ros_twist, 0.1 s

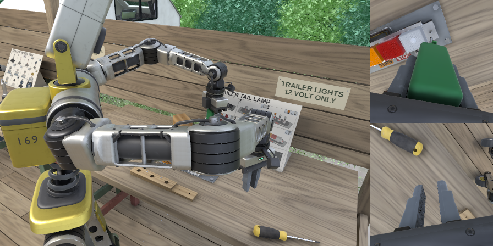R 505 -220 1004, 1 -1 -100, -98 -20 0, 19. L 519 96 1052, 0 0 -100, 9 -100 0, 42. Base. Camera 110 -746 1514, 30 85 -44, 95 -32 3

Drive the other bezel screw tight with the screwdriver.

right_twist: {linear: {x: 0.000, y: 0.000, z: 0.000}, angular: {x: 0.00, y: 0.00, z: 0.00}}
right_gripper: {position: 0.019}
left_twist: {linear: {x: 0.012, y: 0.007, z: -0.045}, angular: {x: 0.00, y: 0.00, z: 0.00}}
left_gripper: {position: 0.001}
cmd_vel: {linear: {x: 0.000, y: 0.000}, angular: {z: 0.00}}
